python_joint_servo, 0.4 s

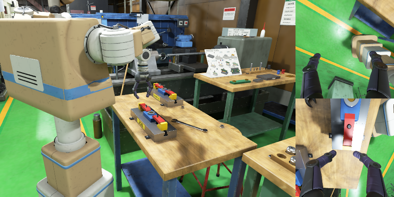R joints 97 -14 -119 48 -70 25 4, 457 -48 122, 1 0 -100, -87 49 0, 44, tips 0 -30 146, 0 30 147. L joints 128 60 -122 118 -84 17 -127, 322 402 220, 0 0 -100, 0 -100 0, 126, tips 0 75 146, 0 -74 147. Torso joints 585. Base. Camera -438 -701 520, 77 53 -35, 57 -82 1
right.servo_j([1.696, -0.239, -2.073, 0.834, -1.228, 0.435, 0.061])
right.gripper.move(0.044)
right.move_thumb(0.000, -0.030, 0.146)
right.move_index(0.000, 0.030, 0.147)
left.servo_j([2.242, 1.055, -2.124, 2.056, -1.462, 0.290, -2.214])
left.gripper.move(0.126)
left.move_thumb(0.000, 0.075, 0.146)
left.move_index(0.000, -0.074, 0.147)
torso.move(0.585)
base.move(0.000, 0.000, 0.000)

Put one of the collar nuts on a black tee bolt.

right.servo_j([1.698, -0.241, -2.071, 0.837, -1.230, 0.432, 0.066])
right.move_thumb(0.000, -0.031, 0.146)
left.servo_j([2.244, 1.064, -2.125, 2.060, -1.465, 0.288, -2.218])
base.move(0.052, -0.046, 0.067)
